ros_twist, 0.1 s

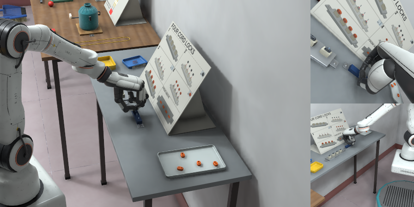R 590 88 21, 11 -26 -96, 93 -32 19, 0, tips 24 58 154, 27 74 157, 9 64 89, -14 61 79, -31 59 72. Base. Camera -268 -1226 1077, 49 68 -55, 82 -58 1

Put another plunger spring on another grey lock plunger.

twist: {linear: {x: -0.002, y: 0.001, z: 0.014}, angular: {x: 0.00, y: 0.00, z: 0.00}}
gripper: {position: 0.000}
thumb: {thumb_x: 0.000, thumb_y: 0.000, thumb_z: 0.000}
index: {index_x: 0.000, index_y: 0.000, index_z: 0.000}
middle: {middle_x: 0.000, middle_y: 0.000, middle_z: 0.000}
ring: {ring_x: 0.000, ring_y: 0.000, ring_z: 0.000}
little: {little_x: 0.000, little_y: 0.000, little_z: 0.000}
cmd_vel: {linear: {x: 0.000, y: 0.000}, angular: {z: 0.00}}
